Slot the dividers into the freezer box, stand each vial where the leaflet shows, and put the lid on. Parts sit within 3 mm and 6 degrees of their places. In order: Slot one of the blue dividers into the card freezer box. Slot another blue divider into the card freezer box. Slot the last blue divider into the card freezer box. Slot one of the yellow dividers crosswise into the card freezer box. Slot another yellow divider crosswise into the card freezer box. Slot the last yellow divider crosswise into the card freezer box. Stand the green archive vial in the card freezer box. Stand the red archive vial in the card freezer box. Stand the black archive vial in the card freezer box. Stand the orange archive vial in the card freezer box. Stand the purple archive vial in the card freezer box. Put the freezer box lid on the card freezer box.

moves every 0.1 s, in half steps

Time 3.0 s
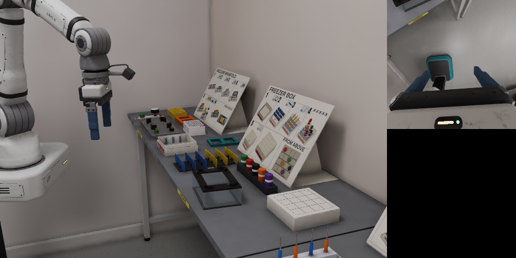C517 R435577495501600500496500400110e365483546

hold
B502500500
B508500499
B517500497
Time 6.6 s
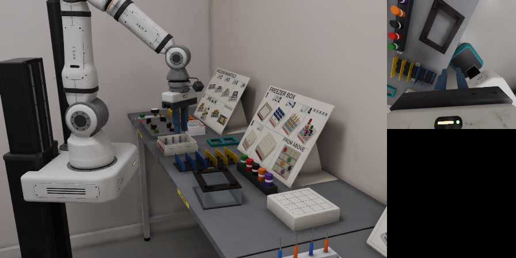C517 R486594547501600499430500428022e411481555

R489538606502530500500
R487540606502530500500
R487542604502530500500
R489544604502530500500
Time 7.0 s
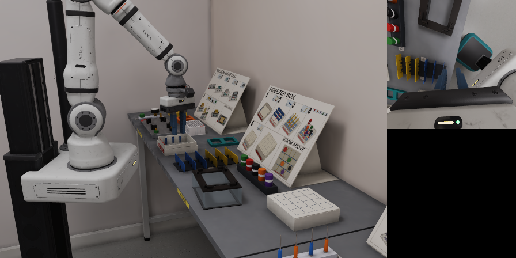C517 R484601567501600499418500443022e415481556

R489546604502530502500
R489546602502530502500
R490548596502528500500
R492552584502524500500
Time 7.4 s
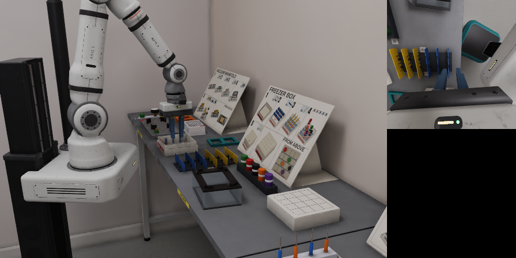C517 R481612590500600499407500464022e426482562

R495560557502516500500
R500562528
R501546508502502500500
R500526502
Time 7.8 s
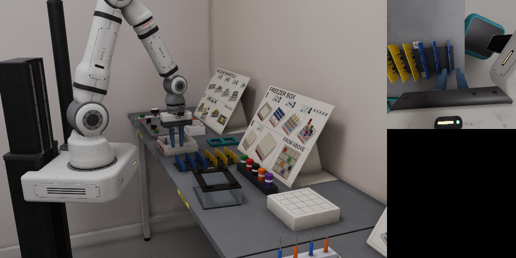C517 R480623596500600500405500469022e437486571

R500510500
R500504500500500500500
hold
hold
hold
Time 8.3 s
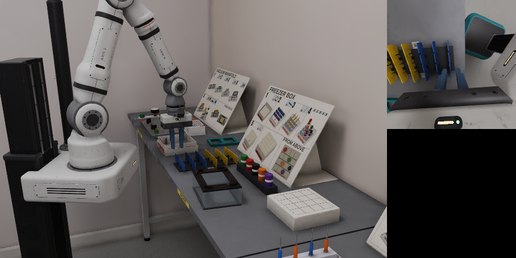C517 R480624596500600500405500469022e438486571

R500510502
R502522504
R505538505
R505548507500502500500
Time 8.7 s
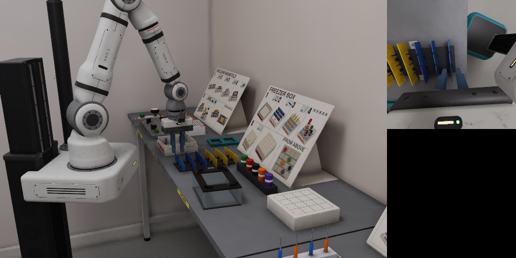C517 R481630596500600500405500469022e443488574

R503548506
R500540504
R500528500
R500516500
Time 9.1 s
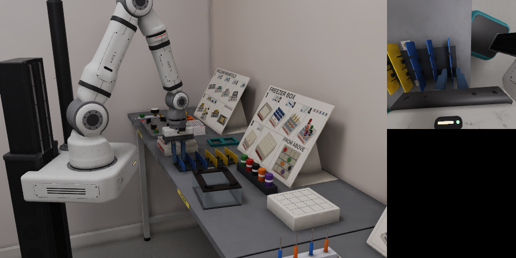C517 R481638597500600500405500470022e451493579

hold
hold
R500498500500500500478
hold
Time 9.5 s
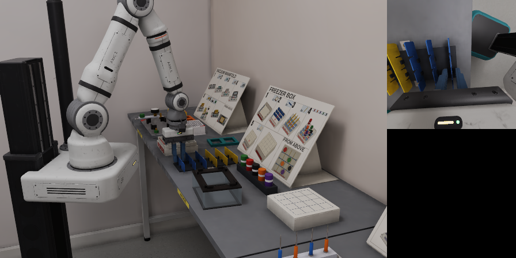C517 R481638597500600500405500470015e451493579

R500500500
hold
hold
hold
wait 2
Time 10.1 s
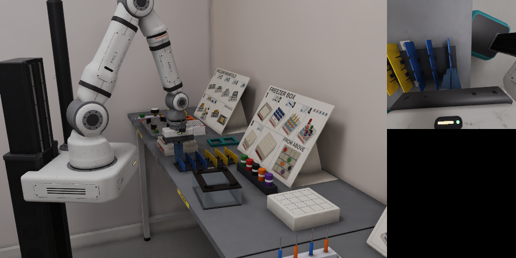C517 R481638597500600500405500470001e451493579

R500484500
R500466502
R497440508
R494426519
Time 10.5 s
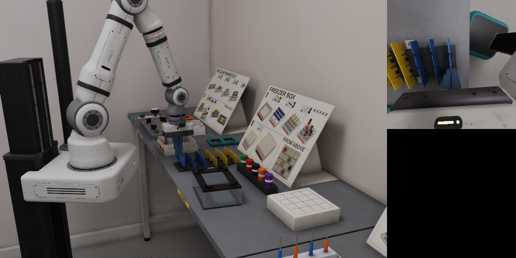C517 R481631598500600500405500470001e445489576

R488434548
R481452577
R476472600
R473482608
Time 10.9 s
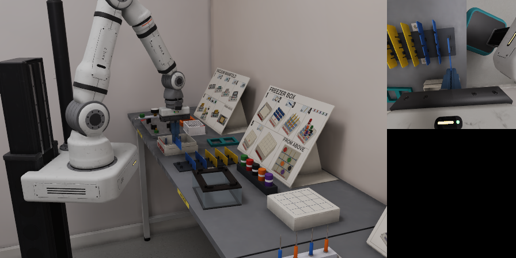C517 R477620612500600500405500470001e435486577

R472494610
R474502612500498500500
R474510610
R473514606
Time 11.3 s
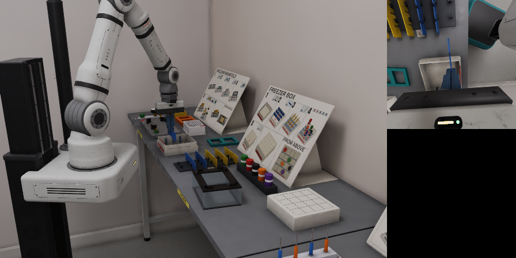C517 R472619632500600499405500469001e435490588

R477522588
R484526566
R492524535
R498516514
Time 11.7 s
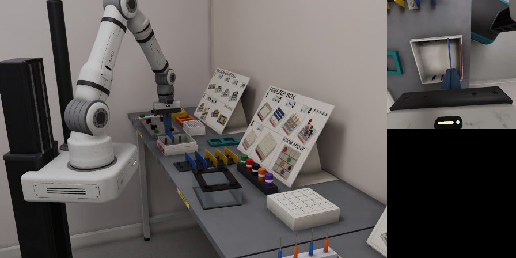C517 R468624649500600499405500469001e436495599

R500510502
hold
hold
hold
hold
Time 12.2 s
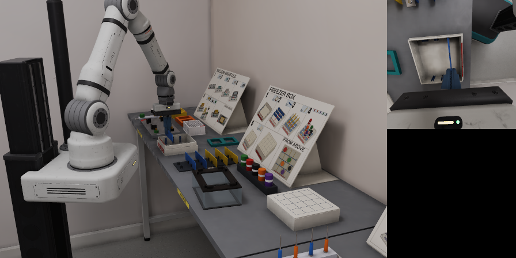C517 R468626650500600500405500469001e437495599

R500504500
R502508500
R504512500500502500500
R504512501
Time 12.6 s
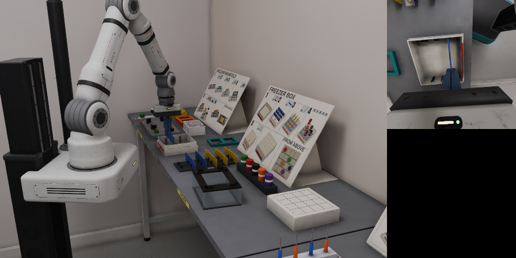C517 R468627650500600500405500469001e438496600

R502512502
R500510500
R500510498
R500510500
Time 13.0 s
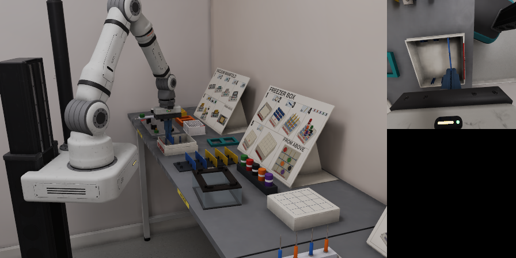C517 R468629650500600500405500470001e439497602

R500512500
R500512500
R500512500
R500510500
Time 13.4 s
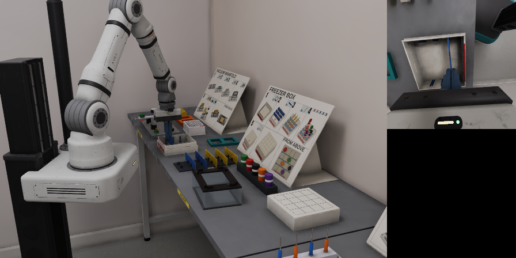C517 R468632650500600500405500470001e440498603

R500510500
R500512500
R500512500
R500512500
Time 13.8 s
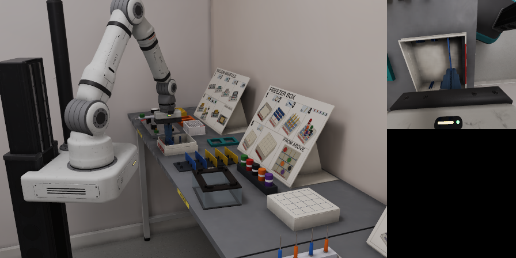C517 R468635650500600500405500470001e440500605

R500510500
R500510500
R500510500
R500512498
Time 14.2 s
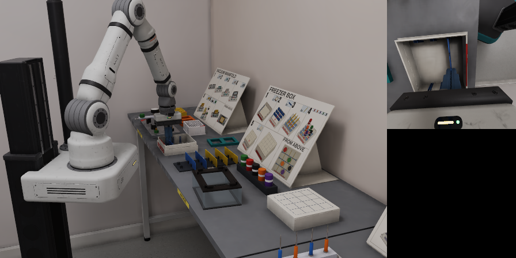C517 R468637650500600500405500470001e441501606

R500510498
R500506500
R500500500
hold
hold
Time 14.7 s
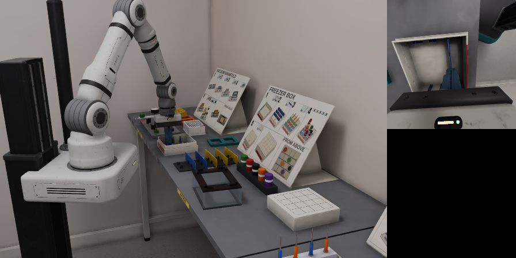C517 R468638650500600500405500470001e442501607

hold
hold
hold
R500500500500500500516
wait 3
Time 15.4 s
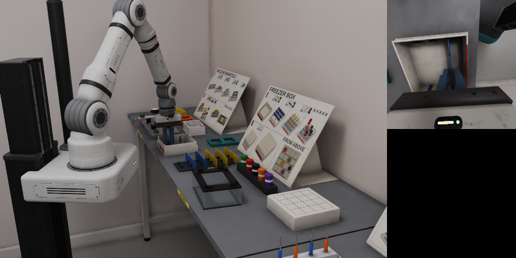C517 R468638650500600500405500470017e442501607

R500498500
R500488500
R500474502
R500452500
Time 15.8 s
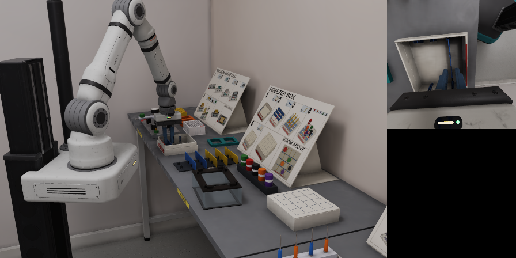C517 R468636650500600500405500470017e441500605

R502432498500500500505
R508436483
R516454464
R528478438
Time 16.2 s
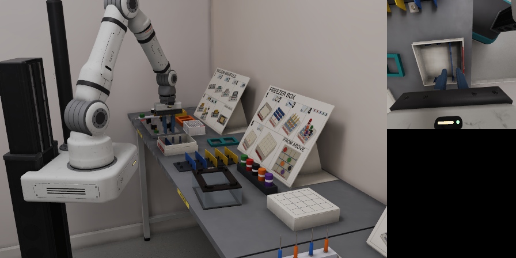C517 R470624646500600500405500469022e437494596

R538494417
R542502404
R544504404
R544504404
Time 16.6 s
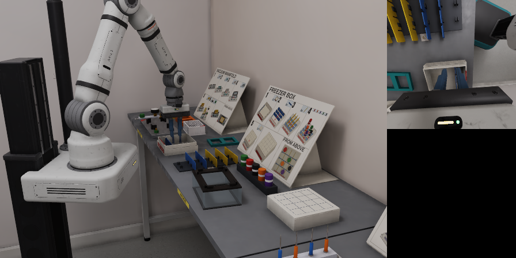C517 R479623628500600500405500470022e440491586

R544504402
R544502404500498500500
R543504408
R535512425
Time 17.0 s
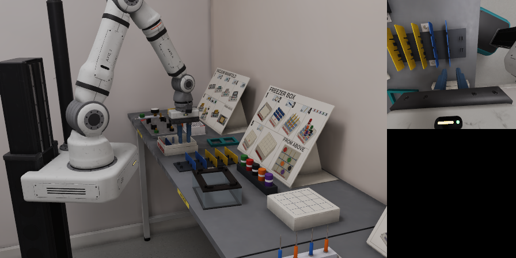C517 R488624608499600501405500469022e444489577

R524520447
R513522472
R505516489
R502508498
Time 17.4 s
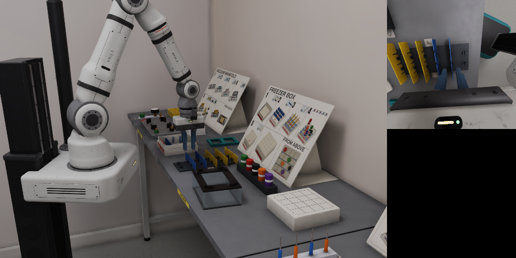C517 R491628600500600501405500469022e448490576

R500504500
hold
hold
hold
R498512500
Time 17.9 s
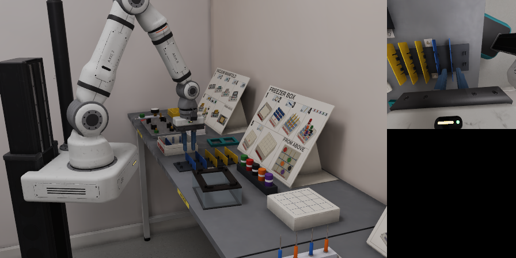C517 R491628600500600500405500469022e448491576

R498524500500502500500
R498538500
R498542500
R500534500
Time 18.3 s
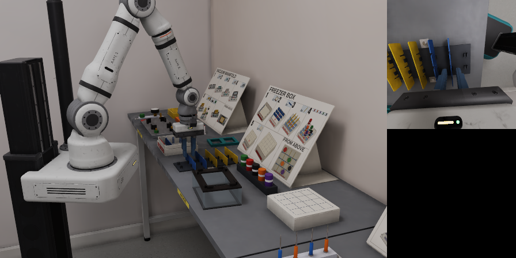C517 R491635600500600500405500470022e454494579

R500520500
hold
hold
R500500500
R500500500500500500478
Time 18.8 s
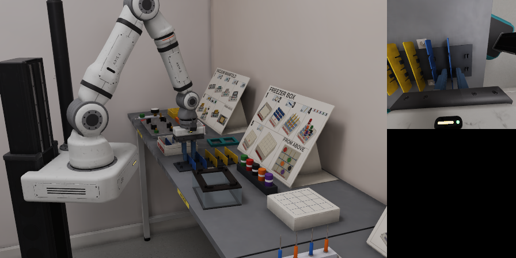C517 R491638600500600500405500470022e456495581

hold
hold
hold
hold
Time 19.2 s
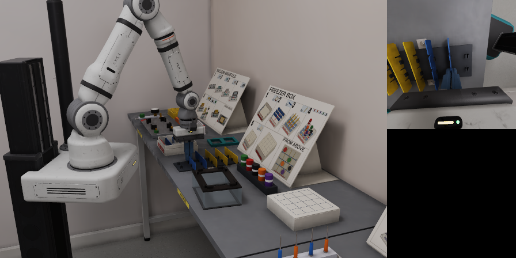C517 R491638600500600500405500470002e456495581

hold
hold
hold
R500484500
R500466500
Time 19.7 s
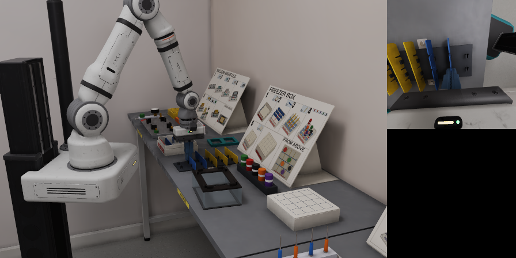C517 R491637600500600500405500470001e455495580

R499440506
R494426519
R486434550
R477452577
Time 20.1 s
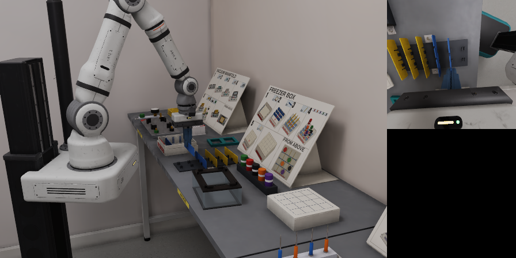C517 R490624605500600500405500470001e444489576

R474472600
R471484606500500500500
R469494609
R470502611
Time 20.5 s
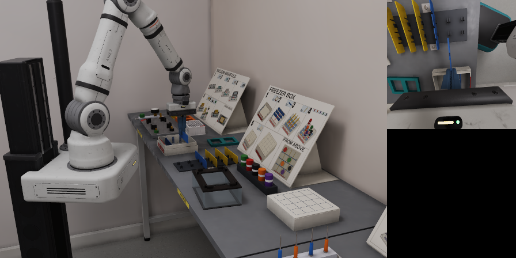C517 R484619626500600500405500470001e440490584

R470514611
R469522605
R475528588
R482532565
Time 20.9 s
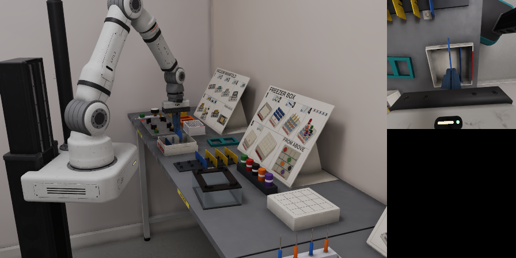C517 R477623648500600500405500470001e440495597

R492528535
R498518512
R500508502
R500504500
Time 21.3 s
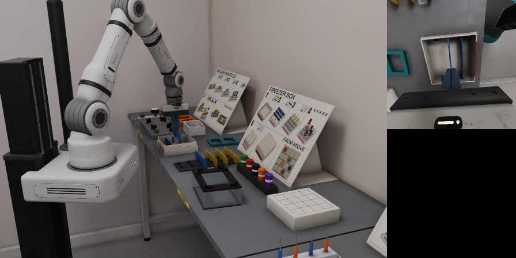C517 R476627652500600500405500470001e442498602

hold
hold
hold
R500502500
R500506500
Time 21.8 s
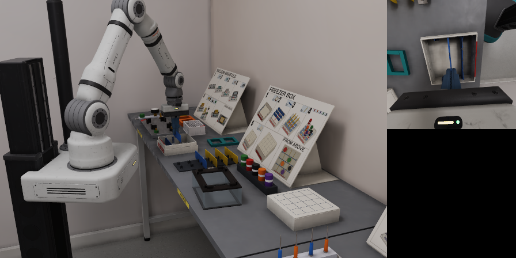C517 R476627652500600500405500470001e442498602

R500510500
R500512500
R500512500
R500510498
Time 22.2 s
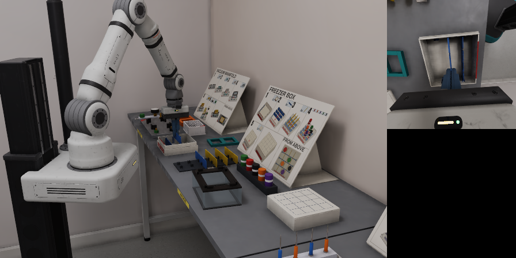C517 R476630652500600500405500470001e443500603

R500510500
R500510500
R500510500
R498510500
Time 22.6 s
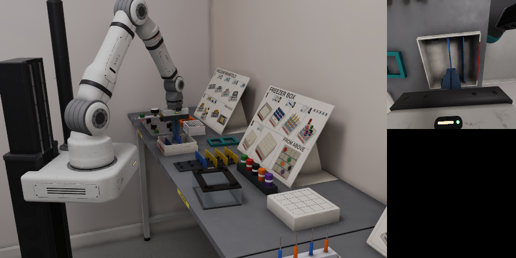C517 R476632652500600500405500470001e444500604

R500512500
R500512500
R500510500
R500510500
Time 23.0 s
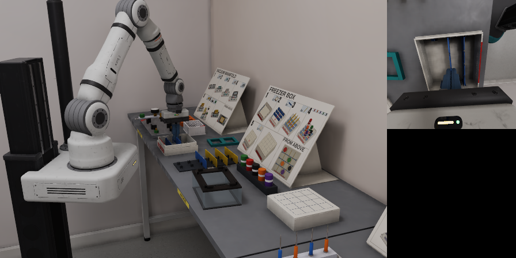C517 R476634652500600500405500470001e444502606

R500510500
R500510500
R500510500
R500512500
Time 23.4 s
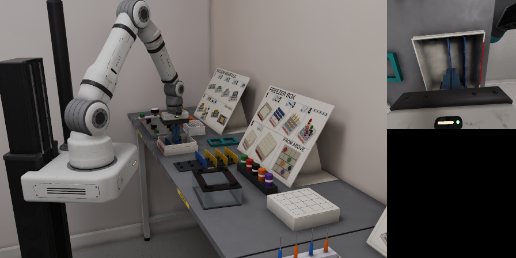C517 R476637652500600500405500470001e445503607

R500510500
R500508500
hold
hold
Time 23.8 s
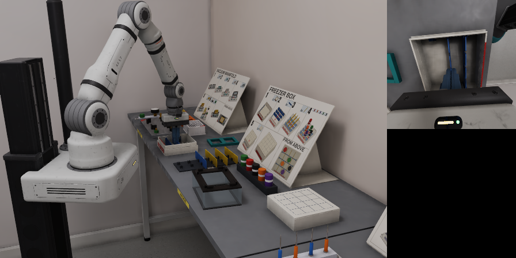C517 R476638652500600500405500470001e446504608

R500500500
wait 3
R500500500500500500516
hold
hold
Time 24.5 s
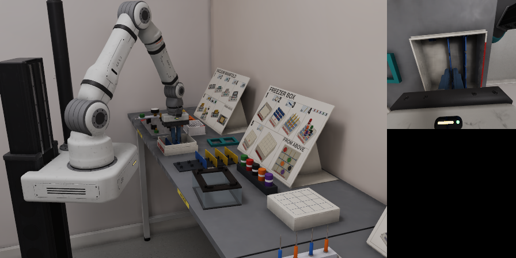C517 R476638652500600501405500470013e446504608

hold
hold
hold
R500494500
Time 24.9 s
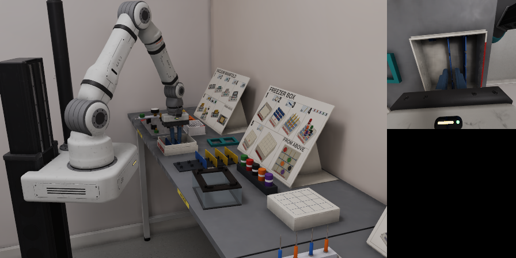C517 R476638652500600500405500470017e446504608

R500484500
R500466498
R500440498
R503430492500500500505
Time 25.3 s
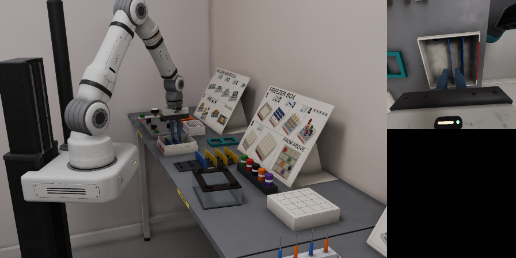C517 R476629652500600501405500470017e443500604

R511440476
R524464453
R537486429
R543500412
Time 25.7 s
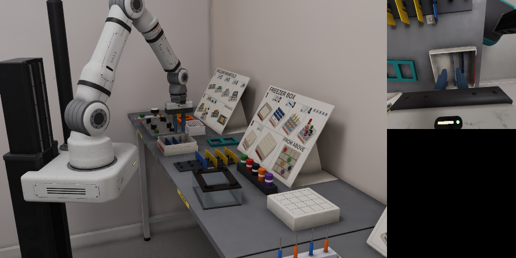C517 R482623641500600501405500470022e442495595

R547504405
R548504403
R548504403
R548502403498498500500
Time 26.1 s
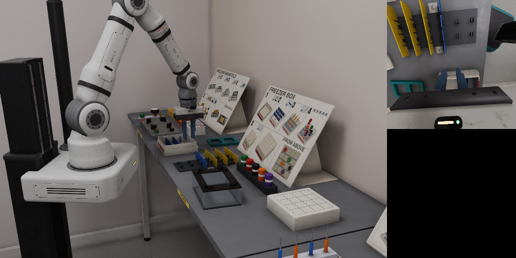C517 R492623621500600501405500470022e446492585

R549502407
R544508416
R532516435
R519522459
